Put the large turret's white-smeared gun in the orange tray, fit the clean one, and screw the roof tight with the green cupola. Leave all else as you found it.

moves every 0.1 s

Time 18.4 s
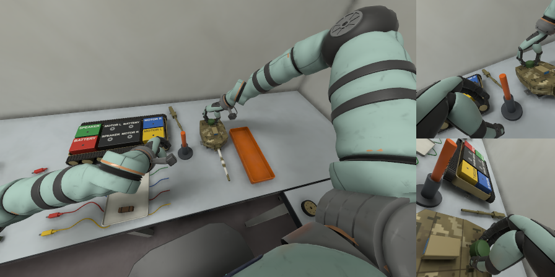C552 R509615368500600500405500532025t513519604i518556605m503556605e565517324 L473599314540589523539507408046t512490604i518431605m503431605e395579261 E478543

R499498499500454501500e507532510 Le500501499
R500498499500448500500e501540511
R501498499501448499500
R501498499500455500500
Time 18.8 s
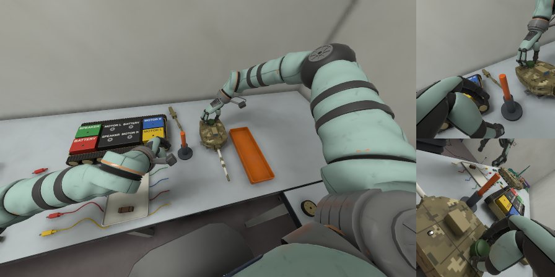C552 R509615368500600500410500457025t513519604i518557606m503556605e564532328 L473599314539589523539507408046t512490604i518431605m503431605e395579261 E478543

R499498499500464500500t500510498i500491498
R499498499500475500500t500503500i500497500m500499500
R500498499500485500500t500499500i500501500m500501500
R500498499501497500500t500499500
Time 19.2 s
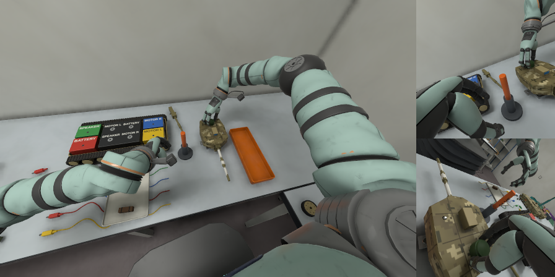C552 R509615368500600499428500430027t513518605i518559606m503557605e555538330 L473599314540589523539507408046t512490604i518431605m503431605e395579261 E478543

R499498499501509500500t499498500i500501500m500502500
R499498499500521500500t500498500i500502500m500502500
R500499499500531500500t500495500i499507499m500506500
R500499499500541500500m500506500
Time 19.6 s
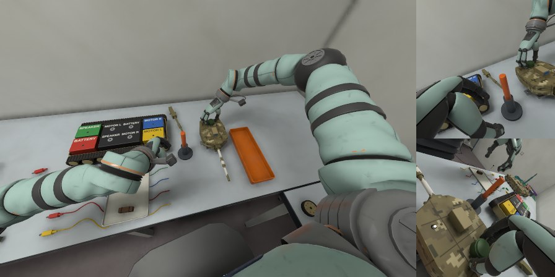C552 R509615369501600500408501462035t513514605i518563606m503562605e562534329 L473599314540589523539507408046t512490604i518431605m503431605e395579261 E478543

R500498498501550501500t500498500
R500498498501554501500i500501500m501502500
R500497499500551500500
R500497499500536500500
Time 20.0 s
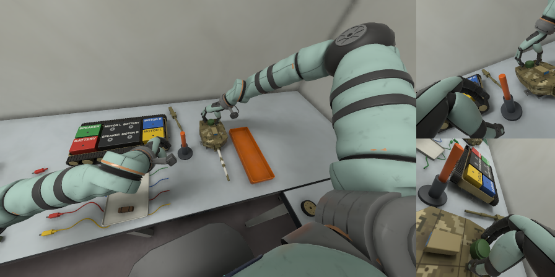C552 R509615369500600500407500536039t513513604i517565605m504565605e569523325 L473599314539589523539507408046t512490604i518431605m503431605e395579261 E478543

R499498499501520500500
R500499500501513500500
R500499500500511500500
R500498499500511500500
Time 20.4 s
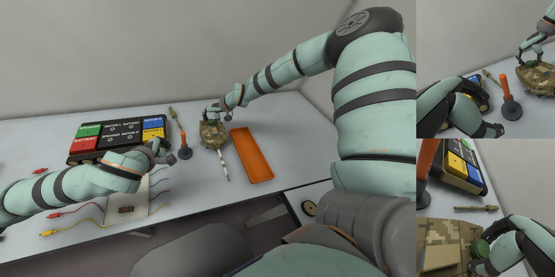C552 R509615369499600500416500555039t513513605i517565605m504565605e566518324 L473599314539589523539507408046t512490604i518431605m503431605e395579261 E478543

R500498499500511500500
R498497500501511501500e493497500
R500498499501512500500e497499500
R501499498500513499500e499502501
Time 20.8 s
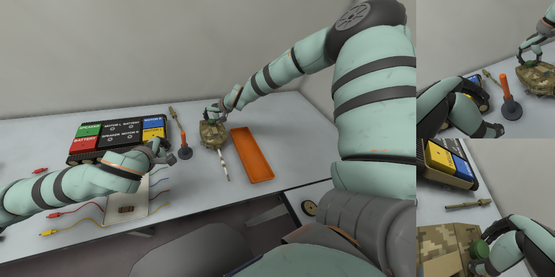C552 R509615369499600501428499569039t513513605i517565605m504565605e564515323 L473599314540589523539507408046t512490604i518431605m503431605e395579261 E478543

R500499499499526500500e501505502
R500498500500544500500e501513505
R500499498500553500500e499520508
R500499498500554500500e490522511
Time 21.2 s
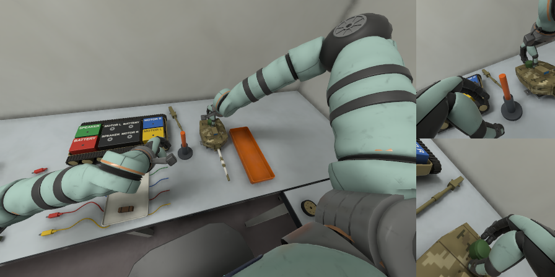C552 R509615369499600500485500599039t513513605i517565605m504565605e565520325 L473599314539589523539507408046t512490604i518431605m503431605e395579261 E478543

R501498499500554500500e474516509
R500498499500554500500t500502500i500498500m500499500e463510507
R499498498500554499500t500505500i500495500m500496500
R499499498501554499500t500505500
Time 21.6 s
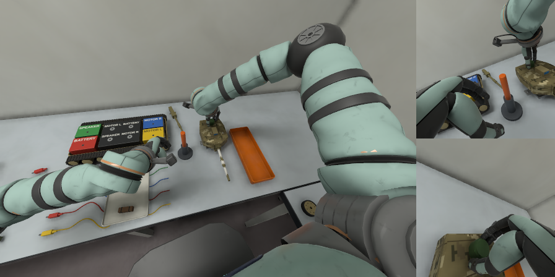C552 R510615368500600499562501578034t513516605i517562605m504563605e552524328 L473599314539589523539507408046t512490604i518431605m503431605e395579261 E478543

R499498499501548500500t500505500i500495500m500496500
R499498499501539500500t500499500i500495500m500496500
R500498499501528499500i500495500m500496500e471502495
R501499499500518499500i501500500m500496500e474499494
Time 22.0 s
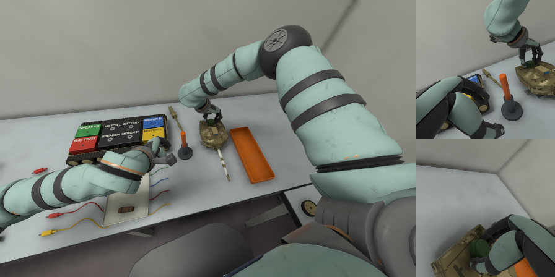C552 R509615368500600500593500536029t513516605i518558606m504558605e537526326 L473599314539589523539507408046t512490604i518431605m503431605e395579261 E478543

R500498499500509500500i500501500m500496500
Rm500496500
R500498499t500506499i499495499m500499499
Rt501511498i500491498m500498499
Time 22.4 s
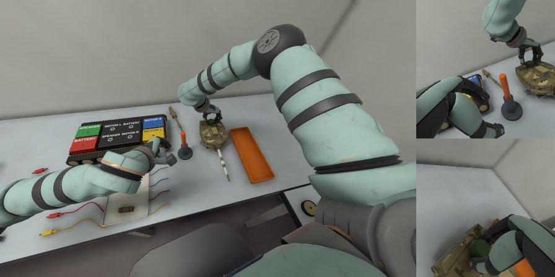C552 R509615369500600500595500531027t513517604i518558605m504557605e534525326 L473599314540589523539507408046t512490604i518431605m503431605e395579261 E478543

Rt501512498i500491498m500497499
Rt501510498i500493498
R500498499501498500500i499492498m500496498
R500498499501493500500
R500498499500486500500
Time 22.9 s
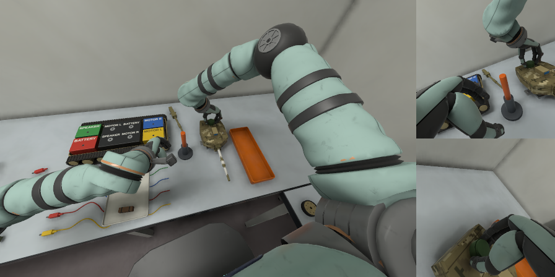C552 R509615369501600500593499536026t513518604i517557605m503556605e534525326 L473599314540589523539507408046t512490604i518431605m503431605e395579261 E478543

R500498499500476500500
R500498500500466500500
R500499499500456500500t500510498i500491498m500496499e537497504
R500498499500449501500t500512498i500491498
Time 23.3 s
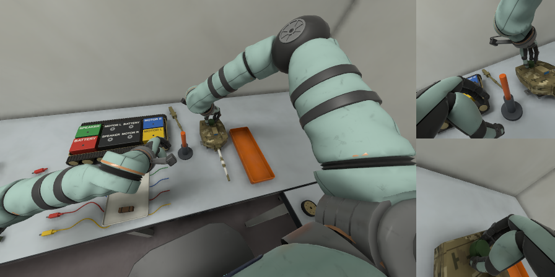C552 R509615369501600500571499570026t513518604i517557605m503556605e545522327 L473599314540589523539507408046t512490604i518431605m503431605e395580261 E478543

R500498500500446501500t500513497i500489497e548501501
R500498499500446500500t500514497m501495499
R499498499500446500500
R499498499500446501500e537504494
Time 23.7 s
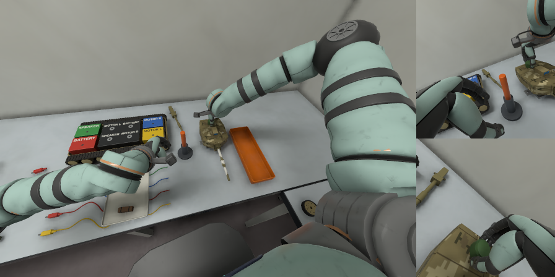C552 R509615369500600500487500599025t512519604i518557605m503556605e566523326 L473599314540589523539507408046t512490604i518431605m503431605e395579261 E478543

R500499498500446501500
R500499498500452500500
R500498499500469500500
R500498499500483500500
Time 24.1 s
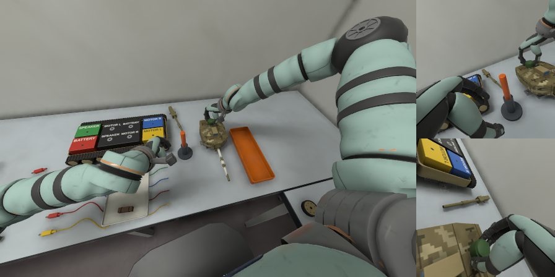C552 R509615368500600500428500569025t512519604i518557605m504556605e570520323 L473599314539589523539507408046t512490604i518431605m503431605e395579261 E478543

R499498500501488501500t502512497i499491497
R499497500501489501500t501509498i499492498m500496498e480492501
R500498499500489500500t501510498i499493499m500497499e485495501
R500498498499489499500e492501502
